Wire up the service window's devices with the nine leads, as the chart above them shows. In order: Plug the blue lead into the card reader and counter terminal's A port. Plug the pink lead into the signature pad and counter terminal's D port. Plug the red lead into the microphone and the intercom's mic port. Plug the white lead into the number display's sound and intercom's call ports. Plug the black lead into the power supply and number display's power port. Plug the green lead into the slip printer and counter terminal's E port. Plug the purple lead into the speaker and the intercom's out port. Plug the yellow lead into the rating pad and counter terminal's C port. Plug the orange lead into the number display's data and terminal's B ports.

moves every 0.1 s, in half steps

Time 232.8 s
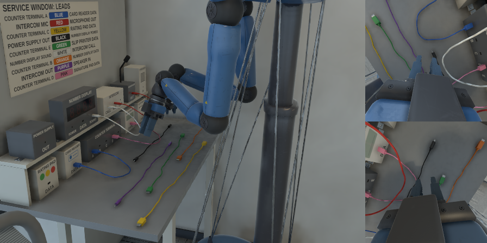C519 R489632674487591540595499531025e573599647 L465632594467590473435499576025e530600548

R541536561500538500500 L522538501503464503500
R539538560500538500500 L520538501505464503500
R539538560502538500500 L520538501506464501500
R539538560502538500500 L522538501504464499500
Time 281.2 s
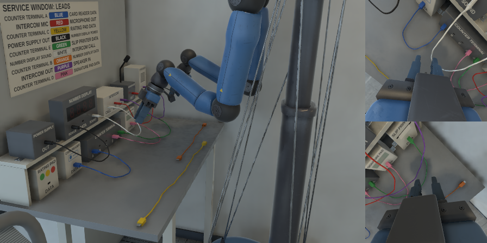C519 R492618698472588538580500560029e578590643 L458618593452587485470500595029e541589548

R534522452501528502500 L514522396497474503500
R536522453502528500500 L516520397497474503500
R536522453502528500500 L514520396497474503500
R534522452502526500500 L514522396497474503500
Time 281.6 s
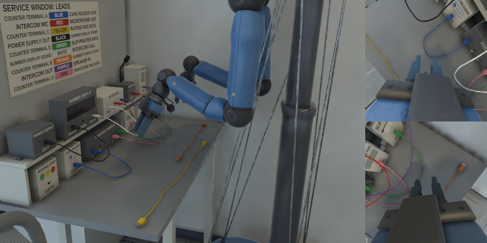C519 R500623687479587545591500542029e587589641 L461623570454585475451500587029e550590539

R534522452500526500500 L513522398497474503500
R536522453500528500500 L513520398497474503500
R536522453502528500500 L514520396497474503500
R536522453502528500500 L516520397497476503500
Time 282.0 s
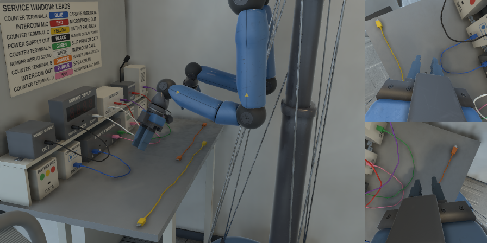C519 R508628677489586549598500522029e593588643 L464628547458584465435500576029e560589534

R536522453502528500500 L515522399495476503500
R536522453502528500500 L515522399495474503500
R536522453500528500500 L513520398495474503500
R534522452500528500500 L514520396495474503500
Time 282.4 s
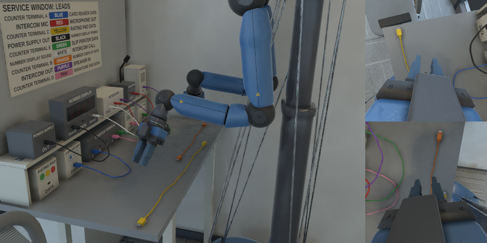C519 R515632666499585552600500501029e595588647 L467633525464582455422500562029e566588536

R534522450500528498500 L516522397495474503500
R534522450500526500500 L515522399495474503500
R534522450499524506500 L513520398496474501500
R534526450498522508500 L513522400496476501500
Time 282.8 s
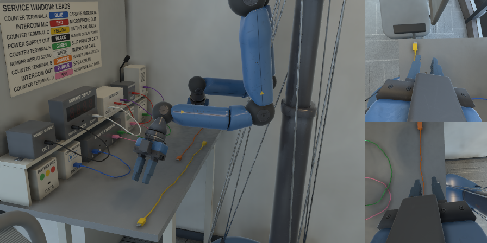C519 R523637655508585552598502481029e594588650 L471638502473580447411500546029e566588541

R529540455497522503500 L512538411496478501500
R525556465499520498500 L511554427496482501500
R516558477499516494500 L505558454498488501500
R509552490502510492500 L500552482
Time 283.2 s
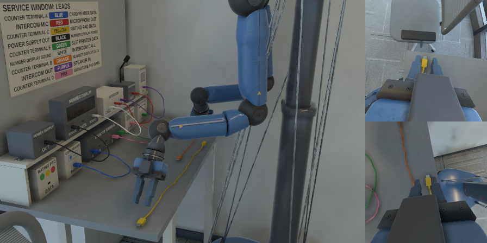C519 R528648648516585551595502467029e591588651 L473648486480579442406500533029e561589542

R503532497 L499530496
L500510500
hold
hold
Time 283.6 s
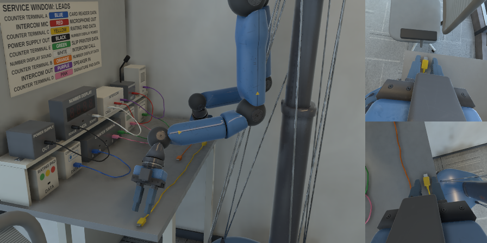C519 R529652647518584551594501466029e589589651 L473652486480579442406500533029e560589542

R500516502500498500500 L501516506
R499532504500496498500 L502532511
R497536503 L500534508
R498530501 L499530506
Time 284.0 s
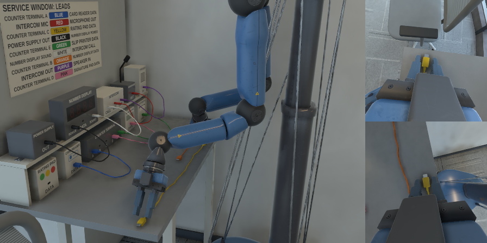C519 R529658648518584552595500467029e588589650 L473657487480579442406500533029e559589542

R500522500 L501524502
R500516498 L502516500
R502508499
R502502500 L500502500
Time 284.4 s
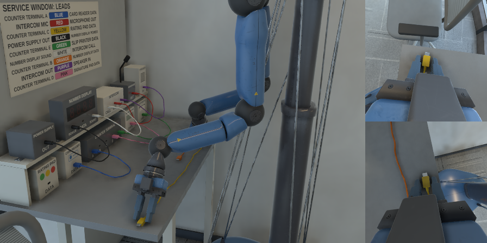C519 R528661648518584552594500467029e587589650 L473661488480579442406500533029e559589541

hold
R500502500500500500472 L500502500500500500471
hold
hold
hold
